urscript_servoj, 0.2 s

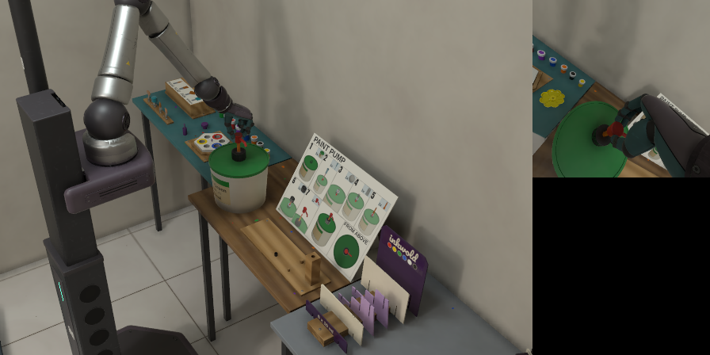R joints -44 48 -33 114 -33 -12 65, 537 119 266, -1 0 -100, 100 -5 -1, 22, tips 15 27 124, 23 65 125, 7 63 125, -10 43 56, -22 42 51. Torso joints 870. Base. Camera -455 -1517 1439, 46 68 -58, 83 -56 0
servoj([-0.7723, 0.8410, -0.5800, 1.9821, -0.5698, -0.2040, 1.1325])
rq_move(197)
set_thumb([0.015, 0.027, 0.124])
set_index([0.023, 0.065, 0.125])
set_middle([0.007, 0.063, 0.125])
set_ring([-0.010, 0.043, 0.056])
set_little([-0.022, 0.042, 0.051])
set_torso([0.870])
set_base([0.000, 0.000, 0.0000])

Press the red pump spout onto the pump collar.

servoj([-0.7769, 0.8672, -0.5864, 1.9786, -0.5551, -0.2233, 1.1323])
rq_move(236)
set_thumb([0.016, 0.046, 0.118])
set_index([0.021, 0.052, 0.121])
set_middle([0.006, 0.057, 0.123])
set_ring([-0.010, 0.043, 0.055])
set_little([-0.022, 0.041, 0.051])
set_base([0.000, 0.000, 0.0001])
